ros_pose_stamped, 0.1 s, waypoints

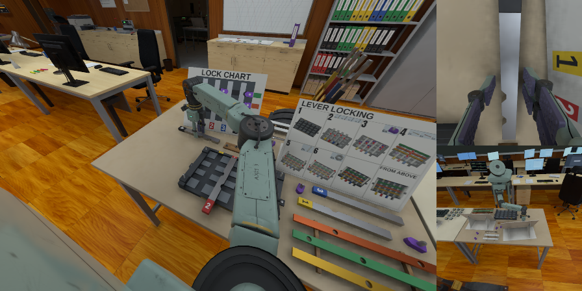R 741 407 27, 0 0 -100, 100 -3 0, 42. Base. Camera 230 37 513, 65 32 -68, 44 -90 0
pose: {position: {x: 0.7409, y: 0.4073, z: 0.0268}, orientation: {x: 0.717, y: 0.697, z: 0.000, w: 0.000}}
gripper: {position: 0.0418}
base: {forward: 0.0000, left: 0.0000, turn_left: 0.000}

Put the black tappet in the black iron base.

pose: {position: {x: 0.7408, y: 0.4074, z: 0.0270}, orientation: {x: 0.720, y: 0.694, z: 0.001, w: 0.000}}
gripper: {position: 0.0147}
base: {forward: -0.0005, left: -0.0001, turn_left: 0.000}
